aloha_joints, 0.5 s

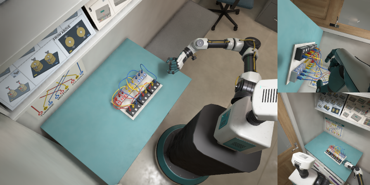R joints -4 82 114 143 -40 -141, 461 -280 151, 83 34 -44, -36 93 5, 37, tips 16 11 113, 15 83 115, 7 43 74, -10 40 66, -21 39 60. Torso joints 340. Base. Camera 403 449 1272, 12 -39 -91, -91 -40 5
[-0.068, 1.429, 1.998, 2.494, -0.704, -2.468, 0.38, 0.016, 0.011, 0.113, 0.015, 0.083, 0.115, 0.007, 0.043, 0.074, -0.010, 0.040, 0.066, -0.021, 0.039, 0.060, 0.340, 0.000, 0.000, 0.000]

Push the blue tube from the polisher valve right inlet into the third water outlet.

done
